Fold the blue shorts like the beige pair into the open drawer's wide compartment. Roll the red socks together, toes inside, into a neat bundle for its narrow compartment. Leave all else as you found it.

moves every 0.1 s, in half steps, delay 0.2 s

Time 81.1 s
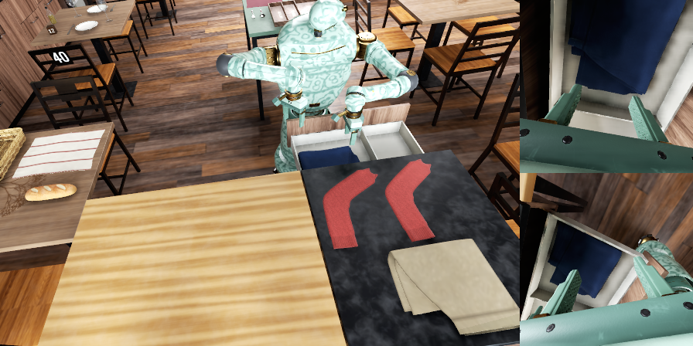C548 R516719522500600500429500570076e451661551 L577743515500600497490503600068e640698552

L471552470486500497492
L473556469486500497500
L475558465485500499492
L477558462487500500500
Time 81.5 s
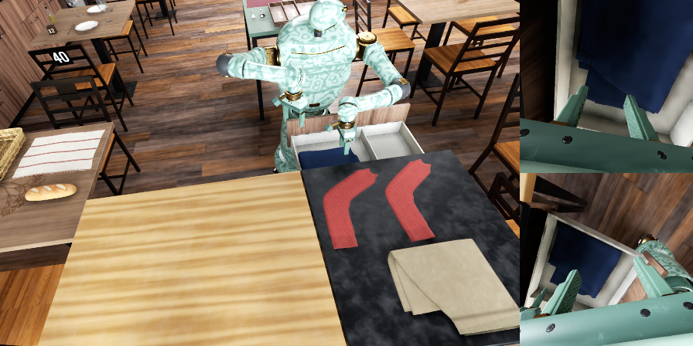C548 R516719522500600500429500570076e451661551 L571753510501600490491510599052e633706551

L479558462489500499492
L480560463489502499500
L484558465489502499492
L489554472491500500500
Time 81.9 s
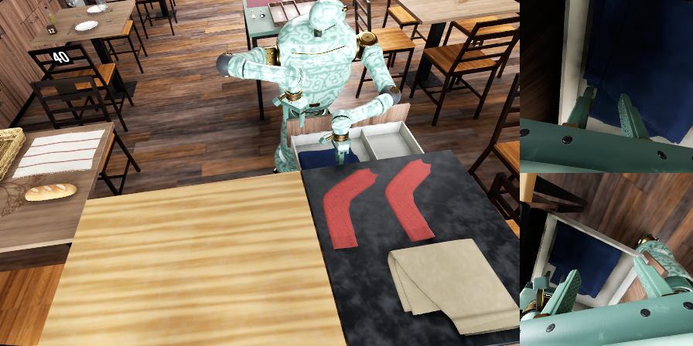C548 R516719522500600500429500570076e451661551 L565768501502598481491520598036e625715551

L495552479494500499492
L502548487
L504542491497500501492
L504524496
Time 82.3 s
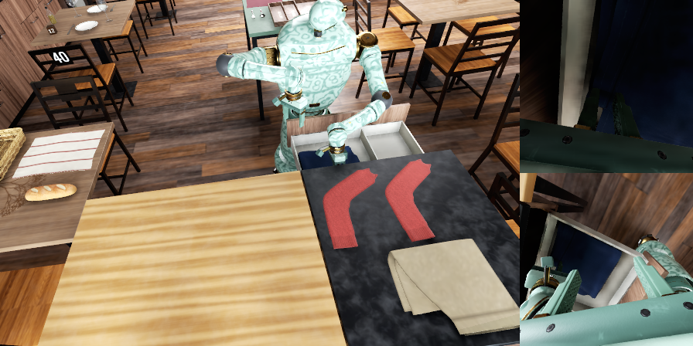C548 R516719522500600500429500570076e451661551 L562779495503597476491525597020e618721553

L503508499500500500495
hold
L499498502500500500497
hold
